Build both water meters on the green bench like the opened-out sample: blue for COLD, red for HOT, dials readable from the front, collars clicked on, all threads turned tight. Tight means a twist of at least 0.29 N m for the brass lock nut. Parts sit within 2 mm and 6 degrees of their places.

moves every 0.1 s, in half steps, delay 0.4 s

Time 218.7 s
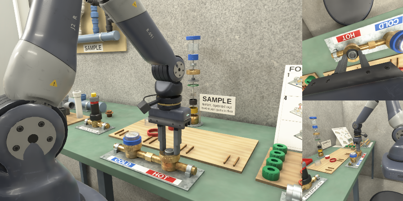C513 R511569392499600500420499560036e472443358

R514502609500480500500
R516506624500474500500
R518508625500470500500
R517508627500468500500
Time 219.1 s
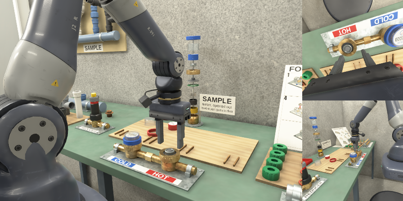C513 R512566400500600500418500558058e471443360

R517510627502466501500
R517510629502462501500
R517510622502464501500
R515508612503466499500
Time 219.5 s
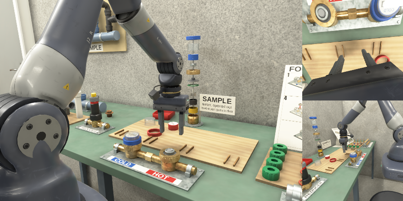C513 R516568427500600499408500540058e476451375

R512506592503466499500
R509504564501468498500
R505500537500472500500
R504498518502476501500
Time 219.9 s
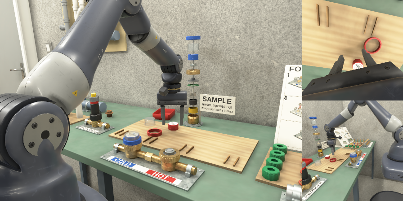C513 R519570454499600499401500514058e481465391

R502500508502484501500
hold
hold
R501496498501500498500
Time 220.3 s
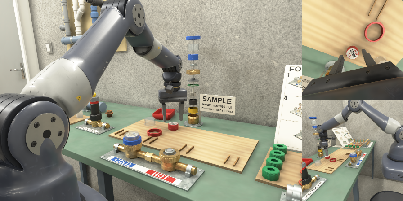C513 R521571467500600499400500491058e482476401

hold
R499498497
hold
R500504496
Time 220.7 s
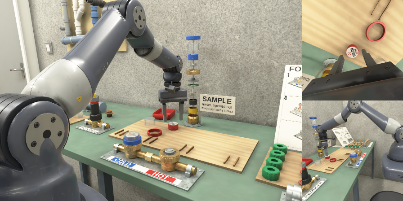C513 R521571468500600500401500486058e483477401

R500512496
R501520494
R500524496
R501524498
R501516498
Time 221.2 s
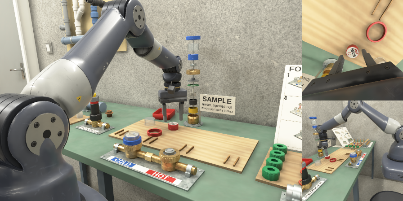C513 R521572468500600500401500486058e483477401

R499508497
hold
hold
R501498498500500500481
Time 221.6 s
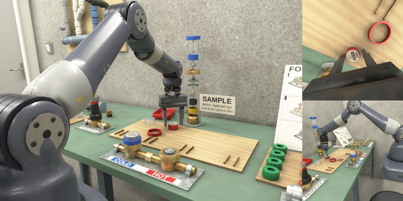C513 R521577467500600500401500486058e483479402

hold
hold
hold
hold
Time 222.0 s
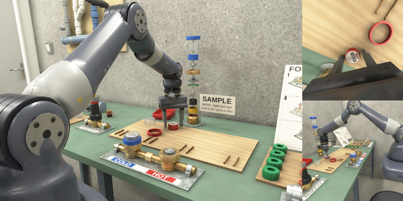C513 R521578467500600500401500486057e483479402

R498498499502500501494
hold
R501498498500500500500
hold
R499496497
R498484490
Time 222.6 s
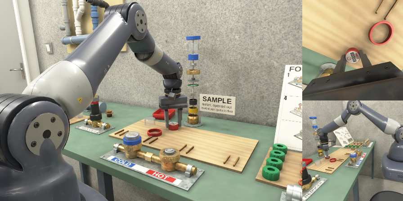C513 R521578467500600500401500486042e484479402

R496472478500504500500
R494466447500522500500
R489468417500542500500
R486470395500560500500
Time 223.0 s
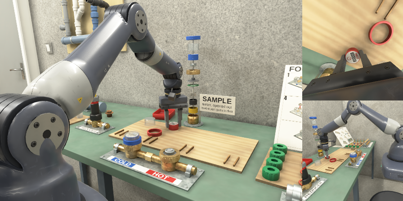C513 R521577467500600500401500486042e484479402

R482474384500572500500
R485478383500580500500
R485480383497584501500
R484480385497590501500
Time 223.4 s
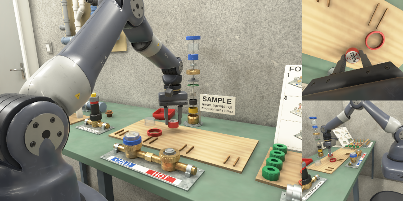C513 R520571457500600500400500502042e482469395

R482478384500594500500
R482478384500596500500
R484480385499596502500
R487486396497594501500
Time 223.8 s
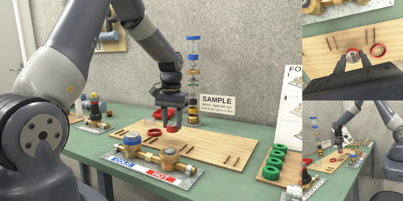C513 R516567432500600500418500558042e477454379

R490490413498588499500
R491496436498584499500
R493500462500576500500
R499504481500566500500
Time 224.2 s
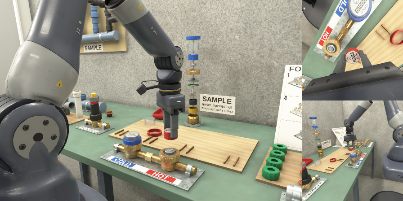C513 R513562407500600501477499597042e471444363

R499506493498552499500
R501504498498530499500
hold
hold
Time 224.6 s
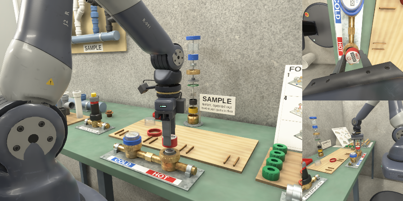C513 R510561393500600500539500592042e467441354

hold
R498508499
R498518499
R498520499
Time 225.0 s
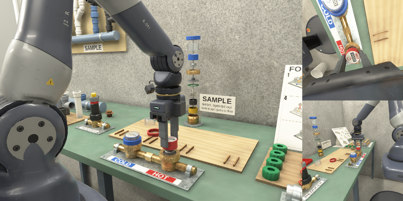C513 R511562392500600500561500580042e467441355

R500514500502500501500
hold
hold
R498500499
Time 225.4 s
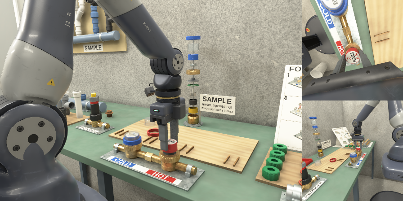C513 R510565392500600500560500580042e469442356

hold
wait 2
R501500498500500500510
R501500498500500500509
hold
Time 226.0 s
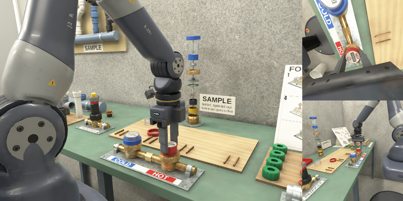C513 R510566392500600500560500580042e470442357

hold
R500488500500500500512
R499472502
R496462525500494500500
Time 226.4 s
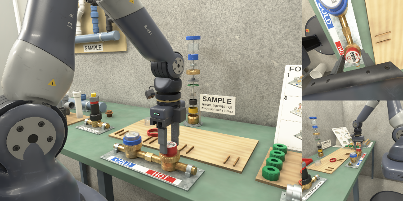C513 R510566392500600500560500580051e470442357

R490460565500482500500
R485474596500470500500
R481496612500462500500
R482510619500456500500
R483516622500452500500
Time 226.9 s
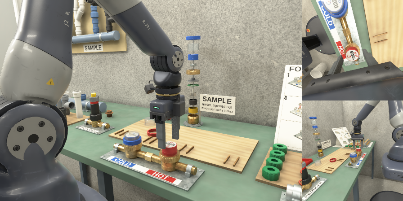C513 R510561394500600500559500581063e467441355

R481520621502448501500
R482520619502446501500
R481520621502444501500
R481520621502442501500
